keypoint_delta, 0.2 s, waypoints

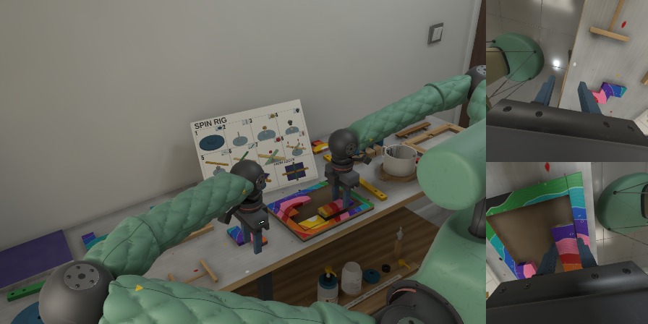R 254 837 1167, 0 100 0, 51 0 -86, 38. L -33 777 913, 0 100 0, -51 0 86, 45. Base. Camera 889, -4 50 87, 100 7 0

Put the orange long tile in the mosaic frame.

R500500501505501491495501508 L500500500502500496498500504 B500500500
